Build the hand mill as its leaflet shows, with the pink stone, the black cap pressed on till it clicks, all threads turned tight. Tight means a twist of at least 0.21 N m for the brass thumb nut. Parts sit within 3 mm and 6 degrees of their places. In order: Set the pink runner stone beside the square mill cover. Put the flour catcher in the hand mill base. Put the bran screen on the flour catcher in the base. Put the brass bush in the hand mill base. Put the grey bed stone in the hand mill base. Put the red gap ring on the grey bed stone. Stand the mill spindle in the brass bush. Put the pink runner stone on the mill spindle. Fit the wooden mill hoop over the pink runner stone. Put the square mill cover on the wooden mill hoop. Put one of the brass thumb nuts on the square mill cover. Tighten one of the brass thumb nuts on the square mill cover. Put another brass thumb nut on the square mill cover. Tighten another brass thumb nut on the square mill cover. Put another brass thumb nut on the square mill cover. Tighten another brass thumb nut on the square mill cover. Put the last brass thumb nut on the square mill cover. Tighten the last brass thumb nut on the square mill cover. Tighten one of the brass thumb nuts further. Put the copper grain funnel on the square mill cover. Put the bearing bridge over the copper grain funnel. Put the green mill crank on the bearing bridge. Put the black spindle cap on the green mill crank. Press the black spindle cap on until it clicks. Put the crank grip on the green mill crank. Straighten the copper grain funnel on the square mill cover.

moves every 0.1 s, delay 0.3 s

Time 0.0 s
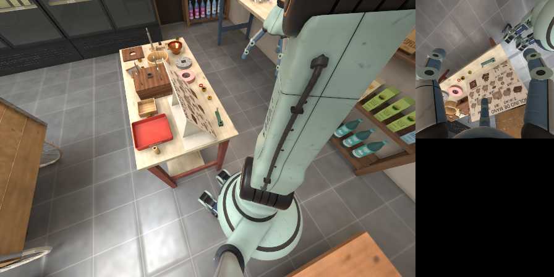C561 R556578378500600499432500427142t500418647i571541647m429541647e533507295 E454561

hold
B499499501
B498496503
B496493505
B494489508
B492485511
B491482513
B489479516
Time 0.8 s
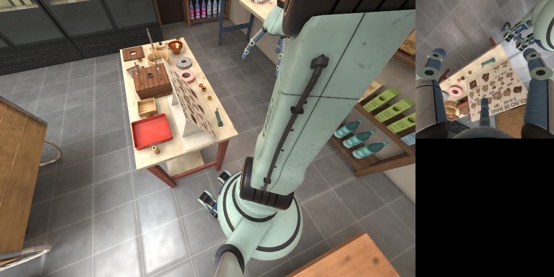C561 R556578378500600500432500427142t500418647i571541647m429541647e533507295 E454561

B487476518
B485473520
B484471522
B483468524
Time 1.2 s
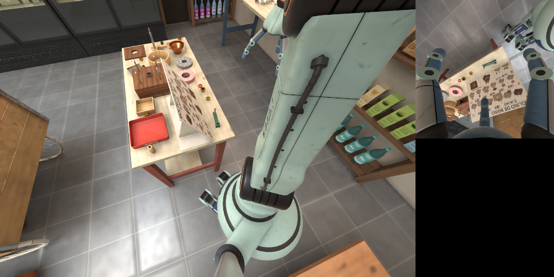C561 R556578378500600500432500427142t500418647i571541647m429541647e533507295 E454561

B483466525
B482464527
B481463528
B480462529
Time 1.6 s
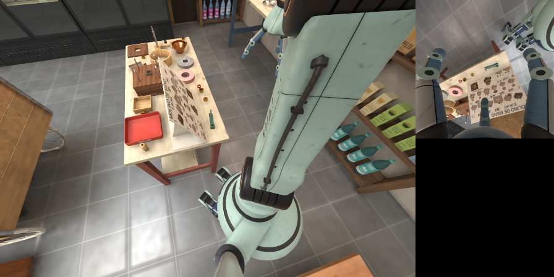C561 R556578378500600500432500427142t500418647i571541647m429541647e533507295 E454561

B479462528
B479461529
B479460529
B480460529
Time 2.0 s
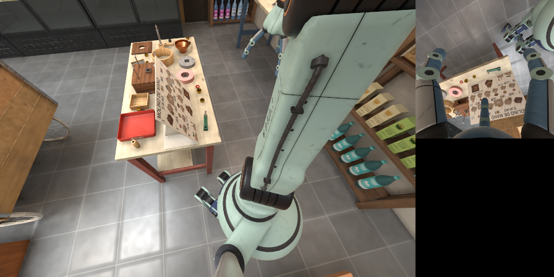C561 R556578378500600500432500427142t500418647i571541647m429541647e533507295 E454561

B480462529
B481464528
B481464527
B482466525
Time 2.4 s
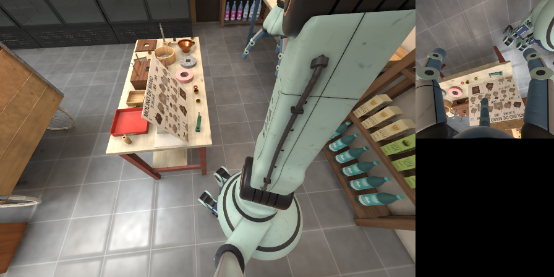C561 R556578378500600500432500427142t500418647i571541647m429541647e533507295 E454561

B483468524
B485470522
B486473520
B487476518
